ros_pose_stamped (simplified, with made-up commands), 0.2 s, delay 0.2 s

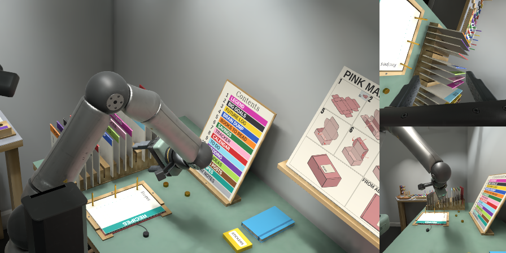R 192 -407 207, 84 25 -48, 36 41 84, 79. Camera -1069 356 1282, 68 -49 -54, -56 -83 6
pose: {position: {x: 0.1919, y: -0.4070, z: 0.2074}, orientation: {x: 0.410, y: 0.757, z: 0.359, w: 0.359}}
gripper: {position: 0.0789}

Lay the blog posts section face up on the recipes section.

pose: {position: {x: 0.2574, y: -0.4591, z: 0.2616}, orientation: {x: 0.277, y: 0.893, z: 0.247, w: 0.253}}
